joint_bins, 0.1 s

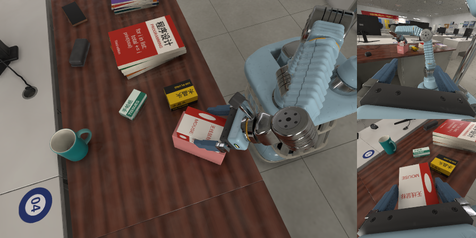R joints 106 -11 61 85 123 -84 92, 217 -644 142, -51 -60 -61, -76 65 -1, 94. L joints 12 9 24 92 61 101 76, 362 51 229, -44 -89 -8, -88 45 -12, 94. Torso joints 254. Camera 438 -762 703, -43 9 -90, 30 95 -6

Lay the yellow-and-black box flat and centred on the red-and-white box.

118 120 109 127 137 138 110 255 128 128 128 128 128 128 128 255 128
